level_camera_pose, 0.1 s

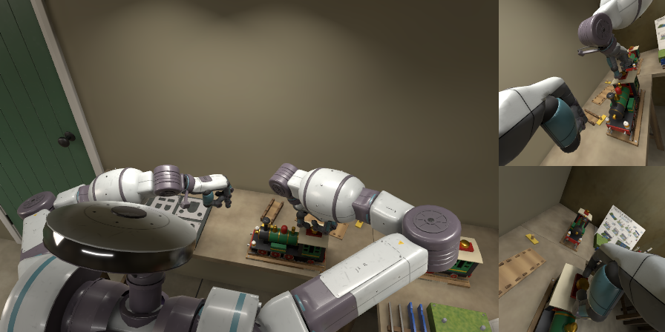R 237 952 782, 0 100 -1, 94 -1 -33, 18, tips 24 32 133, 25 84 135, 9 55 92. L -76 892 852, 33 94 9, -78 33 -53, 0, tips 30 -55 100, 26 -59 153, 8 -54 93. Base. Camera 1115, 0 64 77, 100 -1 0
R559738445500600499594499467018t500500500i500500500m500500500 L481723463533594509422533447000t500500500i500500500m500500500 B500500500

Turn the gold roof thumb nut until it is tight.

R560738445500600499600500508018t500501500m500500501 Lt500499500
